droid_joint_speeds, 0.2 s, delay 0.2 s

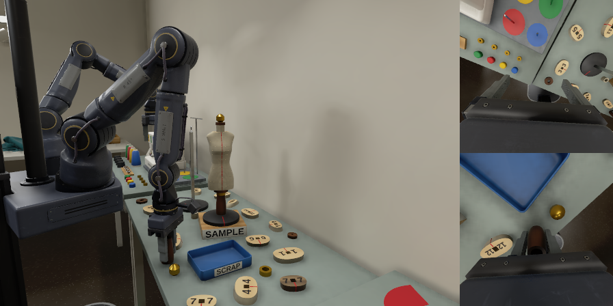R joints 52 36 -17 134 -11 -7 11, 159 -413 29, 0 0 -100, -90 -43 0, 35. L joints -13 33 -3 91 -21 61 21, 495 161 267, 0 0 -100, 0 -100 0, 110. Torso joints 528. Base. Camera -250 -1009 429, 73 66 -17, 67 -75 0

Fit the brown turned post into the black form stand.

[-0.69, -0.54, -0.35, 0.17, 0.18, 0.51, 0.12, 0.70, 0.00, 0.00, 0.00, 0.00, 0.00, 0.00, 0.00, 0.00, 0.000, 0.000, 0.000, 0.00]
